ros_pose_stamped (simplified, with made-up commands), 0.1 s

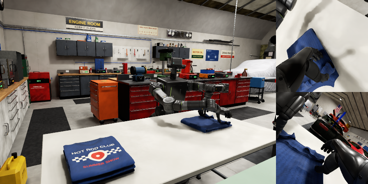R 592 84 863, 0 42 -91, -1 91 42, 63, tips 15 8 124, 21 86 125, 4 86 125, -13 86 122, -28 88 109. L 404 84 862, 0 34 -94, -1 94 34, 62, tips 15 -8 124, 21 -86 125, 4 -85 125, -13 -86 122, -27 -88 109. Base. Camera 1445 -1106 1287, -88 45 -16, 45 89 1
right_pose: {position: {x: 0.5922, y: 0.0843, z: 0.8627}, orientation: {x: -0.003, y: 0.977, z: 0.214, w: 0.000}}
right_gripper: {position: 0.0625}
right_thumb: {thumb_x: 0.0150, thumb_y: 0.0080, thumb_z: 0.1244}
right_index: {index_x: 0.0206, index_y: 0.0856, index_z: 0.1253}
right_middle: {middle_x: 0.0037, middle_y: 0.0855, middle_z: 0.1251}
right_ring: {ring_x: -0.0125, ring_y: 0.0857, ring_z: 0.1218}
right_little: {little_x: -0.0279, little_y: 0.0877, little_z: 0.1091}
left_pose: {position: {x: 0.4040, y: 0.0842, z: 0.8622}, orientation: {x: 0.003, y: -0.985, z: -0.175, w: 0.001}}
left_gripper: {position: 0.0623}
left_thumb: {thumb_x: 0.0147, thumb_y: -0.0081, thumb_z: 0.1242}
left_index: {index_x: 0.0210, index_y: -0.0856, index_z: 0.1250}
left_middle: {middle_x: 0.0041, middle_y: -0.0852, middle_z: 0.1252}
left_ring: {ring_x: -0.0127, ring_y: -0.0857, ring_z: 0.1216}
left_little: {little_x: -0.0273, little_y: -0.0876, little_z: 0.1093}
base: {forward: 0.0000, left: 0.0000, turn_left: 0.000}

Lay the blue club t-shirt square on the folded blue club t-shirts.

right_pose: {position: {x: 0.5920, y: 0.0837, z: 0.8638}, orientation: {x: -0.003, y: 0.971, z: 0.239, w: 0.002}}
right_gripper: {position: 0.0629}
right_thumb: {thumb_x: 0.0153, thumb_y: 0.0073, thumb_z: 0.1247}
right_index: {index_x: 0.0208, index_y: 0.0862, index_z: 0.1252}
right_middle: {middle_x: 0.0034, middle_y: 0.0859, middle_z: 0.1257}
right_ring: {ring_x: -0.0125, ring_y: 0.0859, ring_z: 0.1218}
right_little: {little_x: -0.0278, little_y: 0.0879, little_z: 0.1090}
left_pose: {position: {x: 0.4041, y: 0.0827, z: 0.8634}, orientation: {x: 0.003, y: -0.980, z: -0.200, w: -0.001}}
left_gripper: {position: 0.0621}
left_thumb: {thumb_x: 0.0147, thumb_y: -0.0083, thumb_z: 0.1242}
left_index: {index_x: 0.0206, index_y: -0.0862, index_z: 0.1250}
left_middle: {middle_x: 0.0040, middle_y: -0.0851, middle_z: 0.1252}
left_ring: {ring_x: -0.0129, ring_y: -0.0857, ring_z: 0.1214}
left_little: {little_x: -0.0271, little_y: -0.0874, little_z: 0.1088}
